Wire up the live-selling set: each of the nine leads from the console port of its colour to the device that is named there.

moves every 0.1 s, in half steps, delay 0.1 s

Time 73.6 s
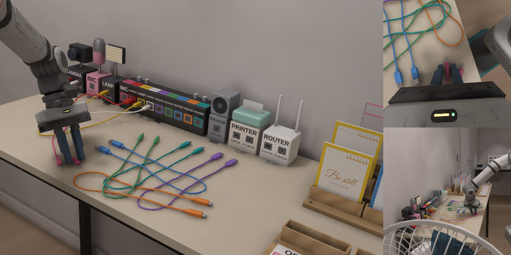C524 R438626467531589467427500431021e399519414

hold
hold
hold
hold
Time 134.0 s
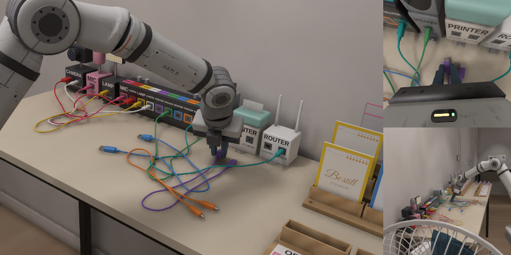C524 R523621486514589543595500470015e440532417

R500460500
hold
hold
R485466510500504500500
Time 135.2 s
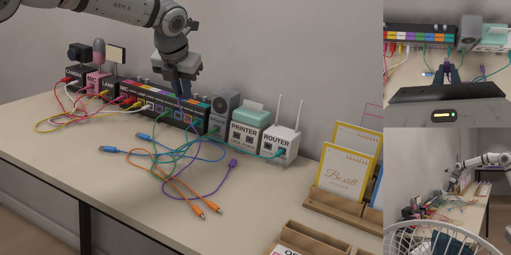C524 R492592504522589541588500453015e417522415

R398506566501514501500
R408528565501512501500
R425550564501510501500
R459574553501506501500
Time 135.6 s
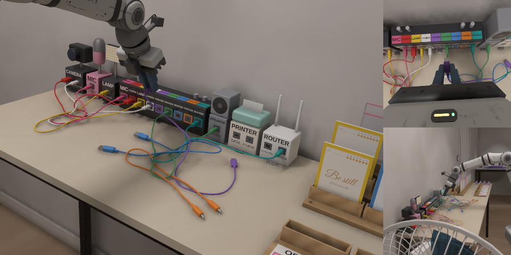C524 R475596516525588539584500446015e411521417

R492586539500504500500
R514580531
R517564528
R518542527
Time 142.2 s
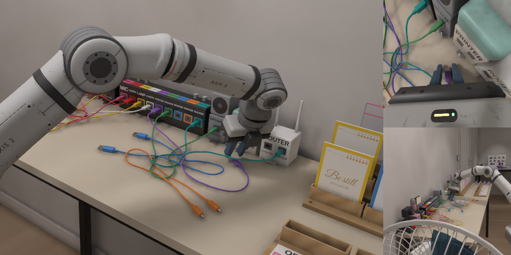C524 R532624485483589542593500536024e460549421

R510508472
R510504475
R505500485
hold
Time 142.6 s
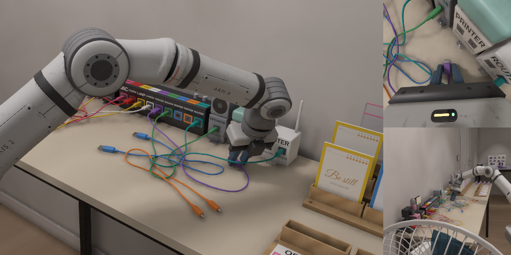C524 R533626480484589543593500536024e461549419

hold
R500502500500500500476
hold
hold
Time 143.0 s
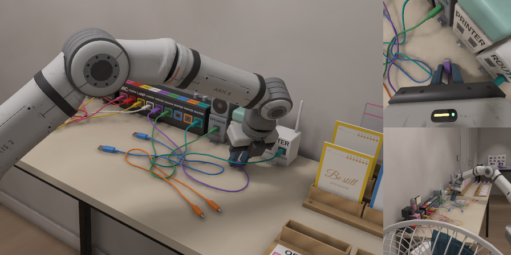C524 R533626480483589543593500536015e461549419

hold
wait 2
R500494500
R500484500
R499466499
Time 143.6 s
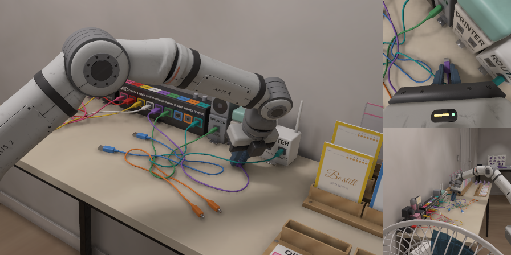C524 R533624480484589543593500536015e461549419

R499452493
R500458492
R500478494
hold
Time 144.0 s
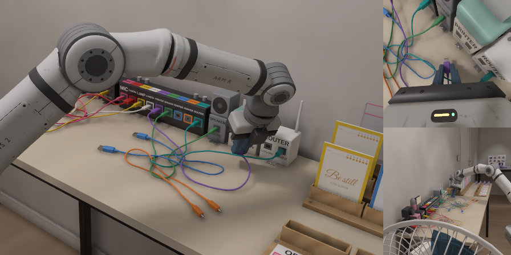C524 R533617479484589543593500536015e459547418

hold
hold
R497500503500524500500
R493498504500548500500
R487494503501560499500
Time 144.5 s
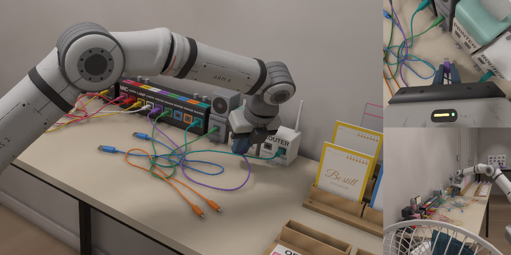C524 R533617479486589543595500530015e458546417

R490496504501560499500
R493498504501560501500
R493498504501560501500
R491500502501560499500
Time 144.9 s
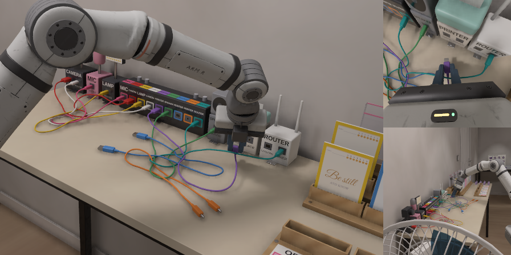C524 R531616480509589546598500481015e445535415

R488498505501556499500
R474500515500544500500
R461500529500528500500
R479502543500514500500
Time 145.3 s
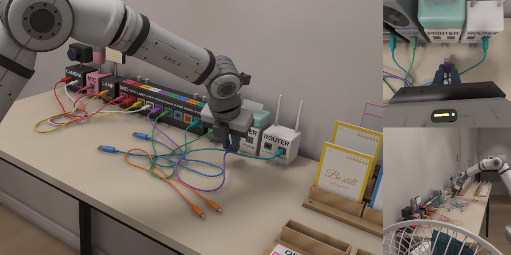C524 R527616482525588540585500447015e437530416

R510506550
R527508548
R523502538
R512498519
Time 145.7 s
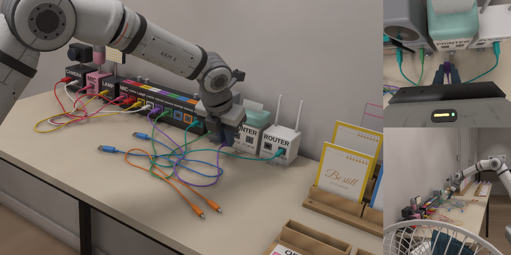C524 R528617492526588539583500444015e441534421

hold
hold
hold
R501500501
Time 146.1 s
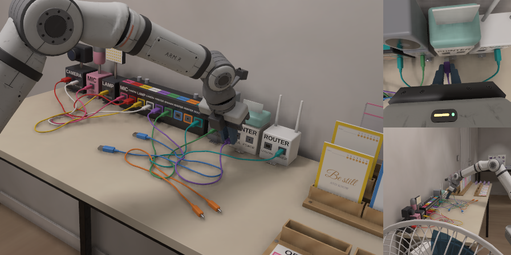C524 R529617493526588539583500444015e441535422

R504498504
R505498506
R505500509
R506500510
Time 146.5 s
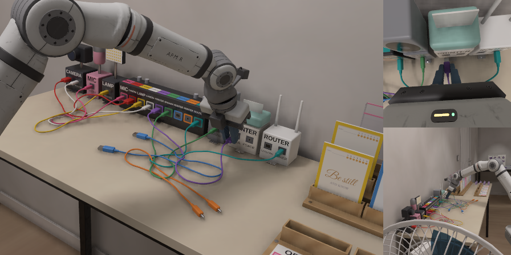C524 R530617495526588539583500444015e442535423

R506500510
R507500507
R505502509
R508502512
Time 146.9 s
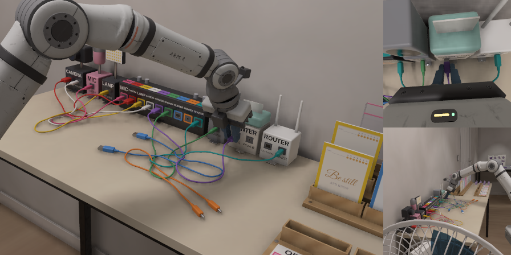C524 R531617496526588539583500444015e443537424

R509502513
R510502515
R513502518
R514502519
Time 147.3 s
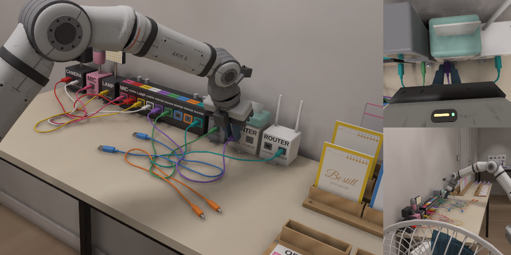C524 R532617498525589538583500444015e444538425

R513502518
R514502519
R516502521
R514502519
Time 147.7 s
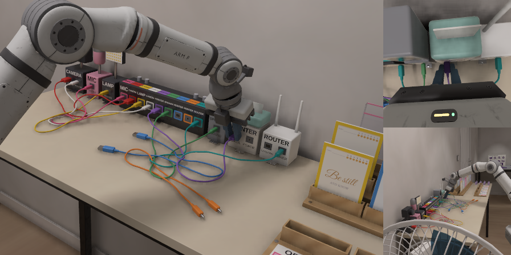C524 R532617498524590537583501444015e445539426

R510502515
R509502510
R505502506
R503502503
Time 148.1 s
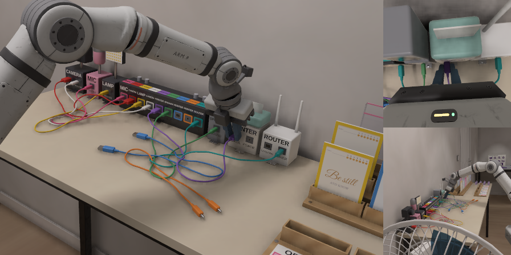C524 R532617498525589538583500444015e444538425

R503502500
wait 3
R500500500500500500500
hold
hold
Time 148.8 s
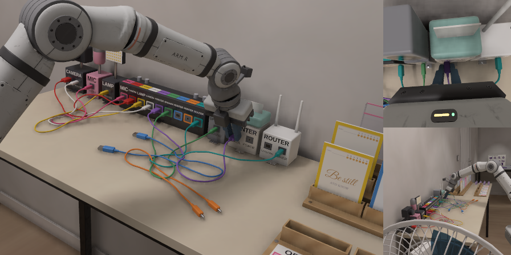C524 R532617498526588539583500444015e444538425

hold
R500500500500500500510
R500500500500500500508
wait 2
R497492497
R488470489
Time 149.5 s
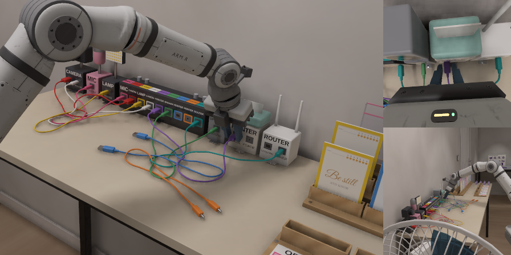C524 R532617498526588539583500444023e444537424

R473450484500498500506
R441446488500488500500
R421458498500476500500
R419478508499460499500
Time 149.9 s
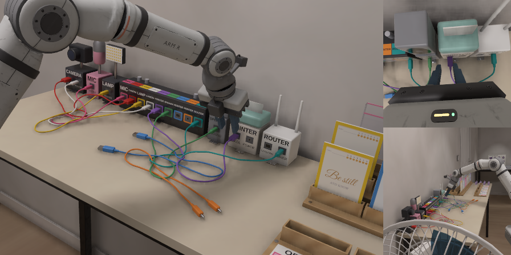C524 R524608495524588541586500449029e435530419

R428496513500446500500
R438506515500438500500
R444504512500438500500
R448506511499438501500
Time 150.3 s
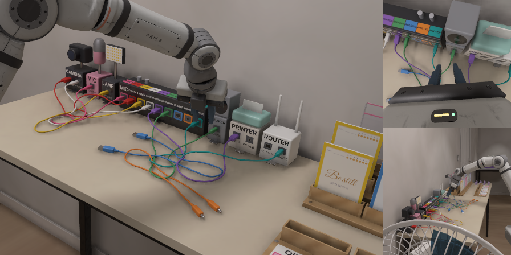C524 R509606498507588547599499486029e432529418

R450506513499438501500
R452504513500438500500
R451504511500438500500
R451506511500440500500
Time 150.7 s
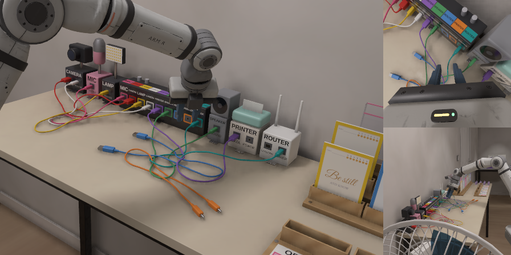C524 R498607501486588545595499531029e435531421

R450504513500440500500
R447504512499438501500
R444508512499438501500
R438510515500440500500
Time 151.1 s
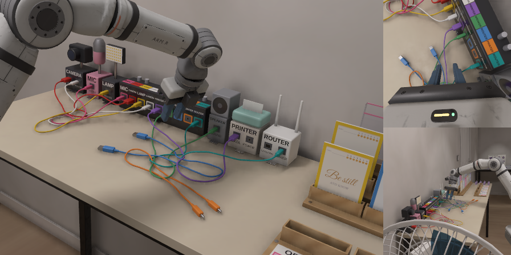C524 R487608503468589534572500569029e437534427

R435512515500446500500
R441518515500460500500
R454520511501476501500
R474510504
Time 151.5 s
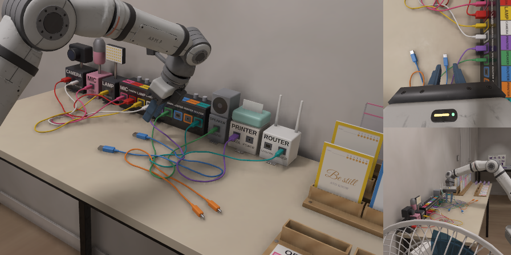C524 R474612506458589521544500590029e435536431

R493502501500498500500
R500500500
hold
R500506500499502499495
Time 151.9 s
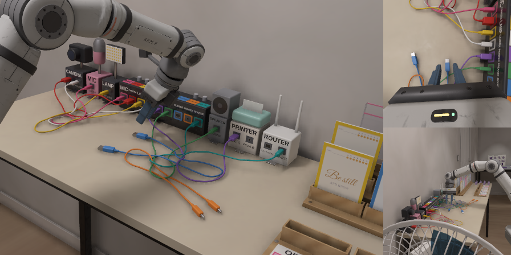C524 R472613507458588520542500591029e434535432

R500524500497504497500
R497542500496504493500
R497548500496504493500
R497542500496504493500
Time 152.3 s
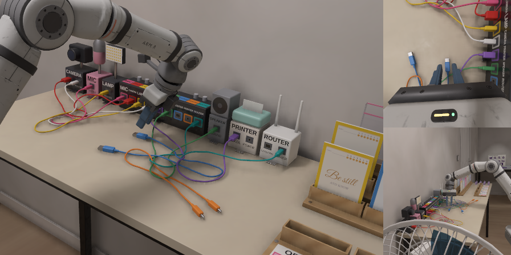C524 R472619507461590519544500590024e434536433

R500534500
R500522500
R501512499
hold
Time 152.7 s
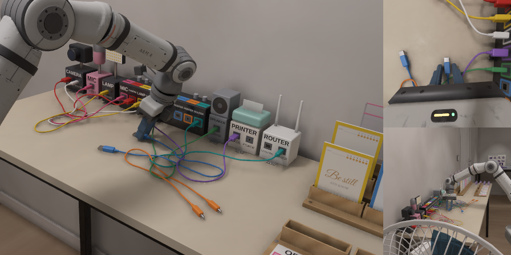C524 R472625507464591518545500589024e434536434

hold
R501498501500500500476
hold
hold
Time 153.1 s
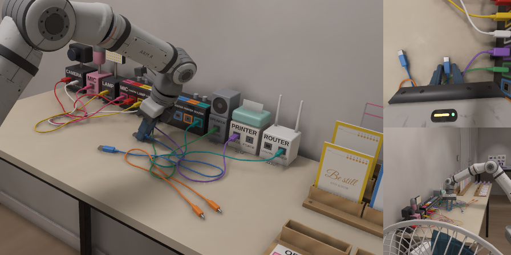C524 R472625507464591518545500589015e434537434

hold
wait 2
R499496499
R499486499
R500470500
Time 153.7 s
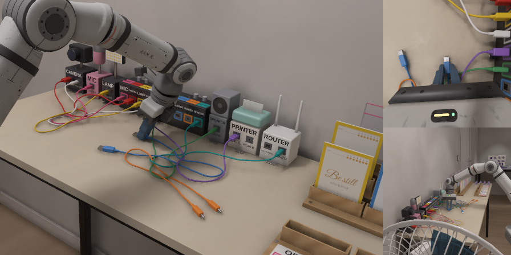C524 R472625507464591518545500589014e434536433

R500452500
R500448500
R499466499
hold
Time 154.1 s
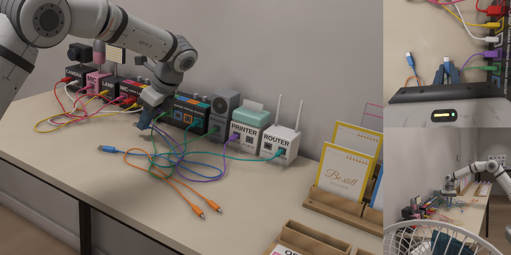C524 R472616507464591518545500589014e432534432

hold
R520466490500514500500
R540434478501528501500
R556414466503544500500
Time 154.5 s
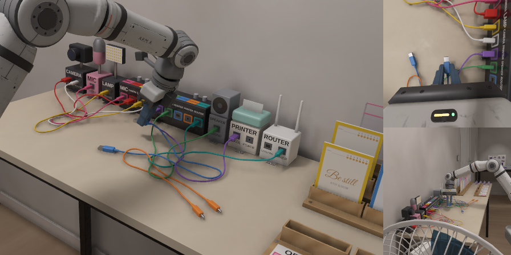C524 R475611505465591521551500586014e432533428

R566418463501554501500
R575430460501560501500
R579450457501562501500
R581470455501562501500
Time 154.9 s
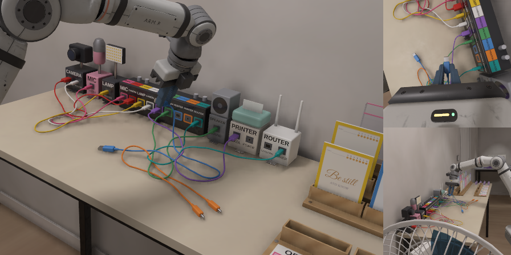C524 R489595498475591534580500559014e432529420

R582482454503562500500
R583494455503562500500
R583498455503562500500
R583500455501562499500
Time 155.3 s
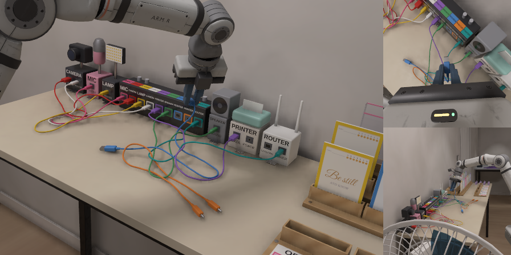C524 R507592488492590544598500517014e433528414

R585500454501562499500
R591500452501562499500
R597506449501560499500
R598528456501556499500
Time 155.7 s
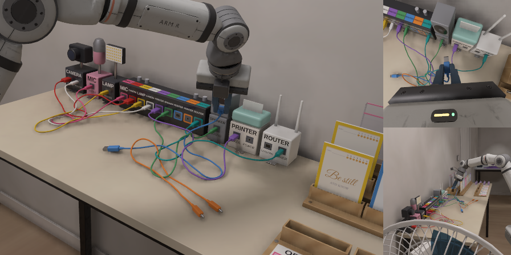C524 R526592478512589544596500472014e437529411

R594552467501550499500
R569574490501532499500
R541584509500514497500
R523580523500504497500
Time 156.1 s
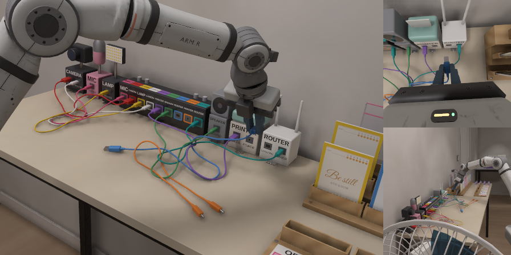C524 R542604473525588539584501445014e445534413

R520566528500502500500
R518544529
R517524528
R509508516
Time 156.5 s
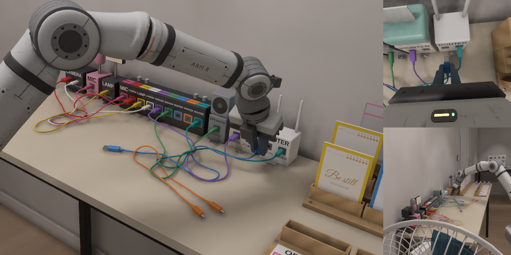C524 R547617479526589539583500444014e451540418

hold
R500498500
hold
hold
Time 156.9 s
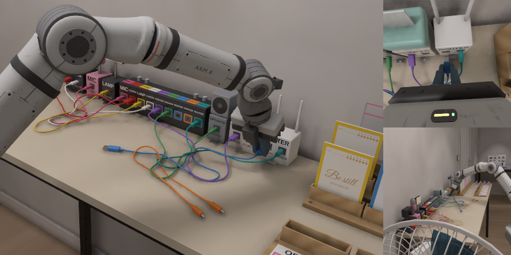C524 R548617480526588539583500444014e452541418

R503498503
R504498507
R506500510
R506500510
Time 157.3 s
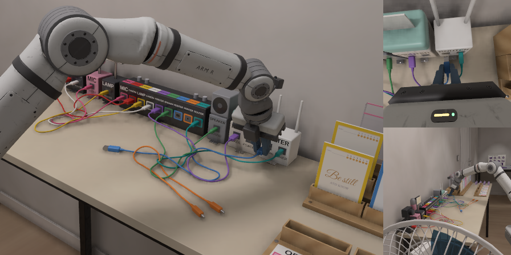C524 R548617482526589539583500444014e453542419

R508500509
R505500509
R506498510
R506498510
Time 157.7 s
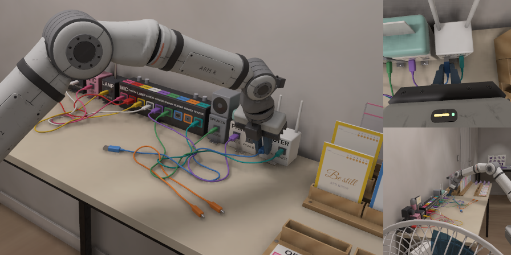C524 R550617483526589538583500444014e454543420

R509498510
R508498512
R509498513
R512498516
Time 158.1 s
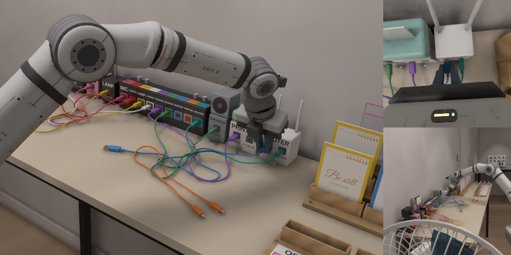C524 R550617484525589538583500444014e455545421

R513500518
R514500522
hold
hold
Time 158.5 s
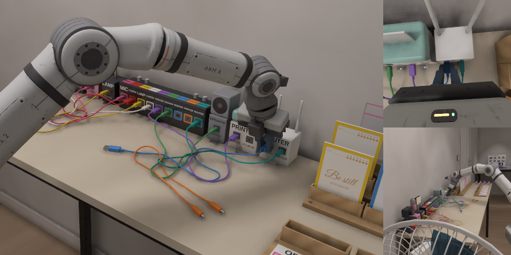C524 R551617485524590537583501444014e456546422

R509500513
R508500509
R504500504
R501500501
R499498499
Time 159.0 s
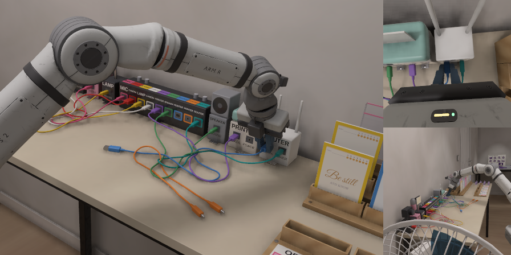C524 R551617485525589538583500444014e455545421

R499498496
hold
hold
R504498504
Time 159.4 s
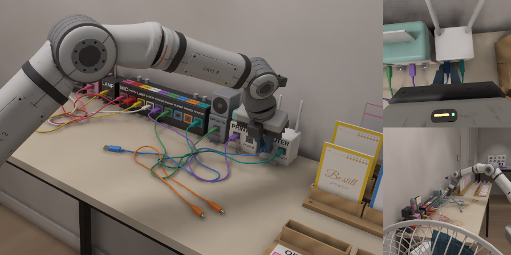C524 R551617485526588539583500444014e455545421

R506498510
R508498512
hold
R504500504
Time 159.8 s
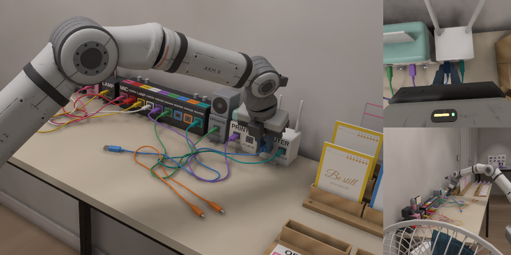C524 R551617485525589538583501444014e456546422

R500500500503500497510
R499498499503500497508
hold
hold
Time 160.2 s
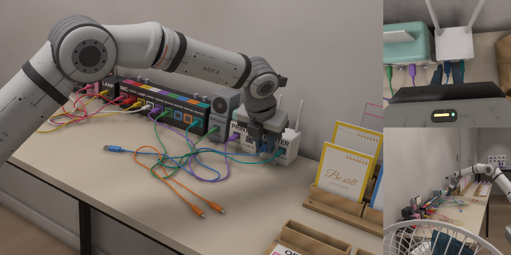C524 R551617485526588539583500444022e455545421

R499496499
R487472488
R470448478500498500507
R435440478500488500500
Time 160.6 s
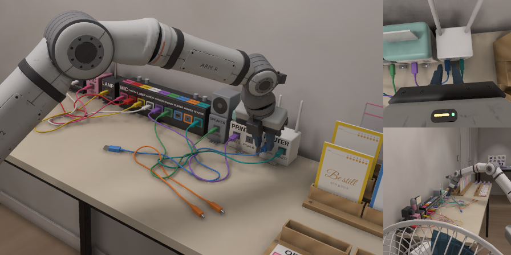C524 R549613484526588539583500444022e454543420

R405454486500476500500
R390476496500458500500
R391496503499442501500
R400506508499434501500
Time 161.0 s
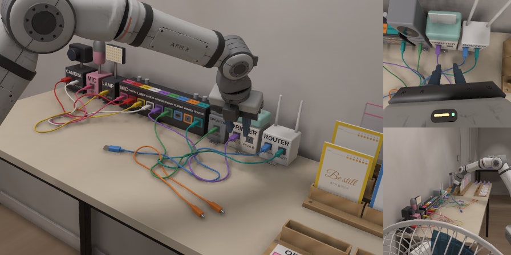C524 R529605481517588544593500464029e441532414

R407506507500434500500
R415506506500434500500
R419506505499432501500
R422506505499432501500
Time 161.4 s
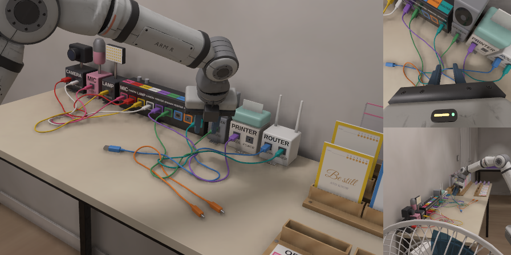C524 R510607483495588547599499511029e435528412

R423506504499434501500
R423504504500434500500
R423504504500434500500
R422504505499434501500
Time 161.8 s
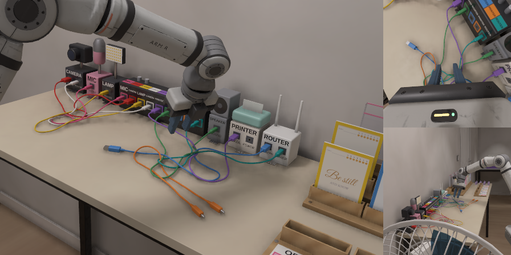C524 R492608484472589537579499562029e433528415

R419504505499434501500
R415506506501434501500
R409508506501436501500
R409516506499442501500
